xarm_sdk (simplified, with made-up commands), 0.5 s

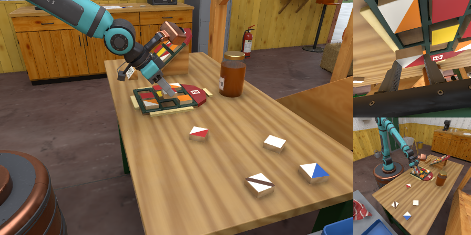R 736 188 67, 58 20 -79, -33 94 -1, 43. Camera 815 -597 404, -6 87 -49, 100 7 0
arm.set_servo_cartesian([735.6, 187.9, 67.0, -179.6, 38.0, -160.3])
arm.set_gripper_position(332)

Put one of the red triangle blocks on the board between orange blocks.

arm.set_servo_cartesian([731.0, 193.2, 55.5, -179.8, 37.9, -158.6])
arm.set_gripper_position(257)
